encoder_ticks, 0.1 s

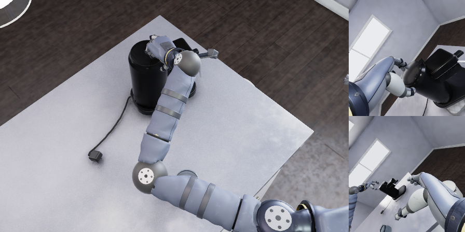R joints 28 33 -7 125 -101 59 -108, 481 -82 313, -9 99 -14, 100 9 -5, 96, tips 15 -12 123, 21 106 124, 4 106 125, -13 107 122, -28 104 102. L joints 83 70 -58 94 43 -80 39, 606 518 316, 22 30 -93, -87 -37 -33, 61, tips 15 -11 125, 23 -87 126, 6 -88 125, -10 -40 65, -21 -39 59. Torso joints 754. Camera -166 469 1267, 51 0 -86, 1 -100 1
2365,2426,1963,3472,894,2724,824,96,15,-12,123,21,106,124,4,106,125,-13,107,122,-28,104,102,2989,2841,1386,3122,2541,1143,2487,61,15,-11,125,23,-87,126,6,-88,125,-10,-40,65,-21,-39,59,754

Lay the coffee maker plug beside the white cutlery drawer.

2364,2426,1963,3474,891,2724,826,96,15,-12,123,21,106,124,4,106,125,-13,107,122,-28,104,102,2926,2991,1390,3272,2516,1233,2511,54,15,-19,125,23,-83,126,6,-82,125,-11,-40,66,-21,-39,59,754
